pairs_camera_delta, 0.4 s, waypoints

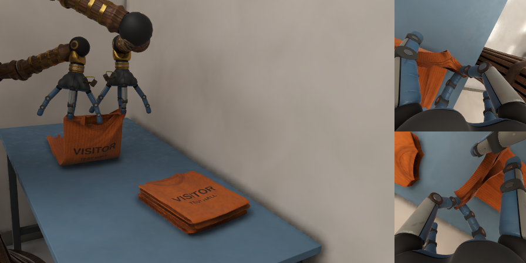R -325 -90 1677, -2 99 14, -34 -14 93, 1, tips 0 -12 174, 129 0 171, 1 8 172, -115 0 177. L -514 -62 1565, -14 99 4, 23 7 -97, 0, tips 0 11 174, 115 0 177, 0 -8 172, -116 0 177. Base. Camera 1489, 7 -95 -30

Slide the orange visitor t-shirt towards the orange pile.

R: position x=-42 y=-74 z=+57 rotation rx=-0.5 ry=+0.0 rz=-0.1 grip=-1 thumb thumb_x=+0 thumb_y=+19 thumb_z=-14 index index_x=+1 index_y=+0 index_z=-1 middle middle_x=+0 middle_y=-26 middle_z=-20 ring ring_x=+0 ring_y=+0 ring_z=+0 | L: position x=-39 y=-71 z=+55 rotation rx=-1.1 ry=-0.2 rz=+0.2 thumb thumb_x=+0 thumb_y=-19 thumb_z=-13 index index_x=+0 index_y=+0 index_z=+0 middle middle_x=+0 middle_y=+26 middle_z=-21 ring ring_x=+0 ring_y=+0 ring_z=+0 | base forward=+0 left=+0 turn_left=+0.0
